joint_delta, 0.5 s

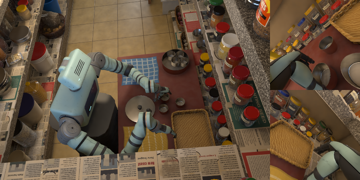R joints 64 29 -25 105 86 -141 101, 550 -111 1041, 0 0 -100, 100 0 0, 81, tips 13 -10 103, 18 89 104, 3 90 105. L joints 32 29 -25 113 54 -135 117, 496 227 857, 0 0 -100, -82 -58 0, 53, tips 12 6 105, 12 -85 105, 5 -36 62. Torso joints 242. Base. Camera 616 -570 2270, -20 49 -85, 97 21 -11

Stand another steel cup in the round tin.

L492510483488475547489499t501497500i501503500m500500500 B500500500
